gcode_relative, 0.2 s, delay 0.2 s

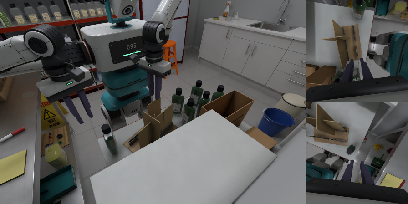R 310 -300 235, 0 0 -100, 21 -98 0, 26. L 331 -6 209, 0 0 -100, -98 -21 0, 26. Base. Camera 729 -293 586, -62 43 -65, 59 81 -2

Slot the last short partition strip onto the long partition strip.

T2 G91 G1 X0.2 Y-0.1 Z-7.0
